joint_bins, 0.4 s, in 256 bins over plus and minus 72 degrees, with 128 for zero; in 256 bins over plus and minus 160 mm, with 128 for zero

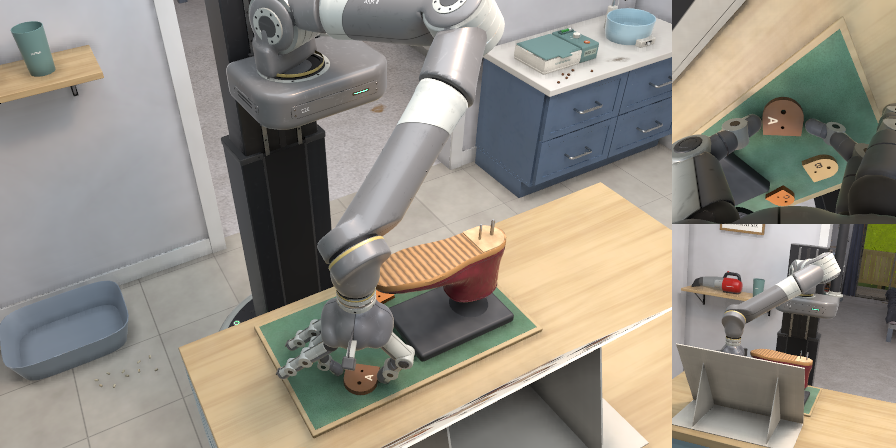R joints -25 76 -57 102 62 66 44, 569 -168 28, 0 0 -100, -67 -74 0, 57, tips 0 -42 166, 30 124 157, 0 39 167, -30 125 157. Torso joints 879. Camera 1162 -502 909, -69 36 -63, 50 86 -5

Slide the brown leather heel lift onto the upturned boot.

129 129 129 127 129 127 128 79 128 130 125 128 128 128 128 123 124 128 128 128 128
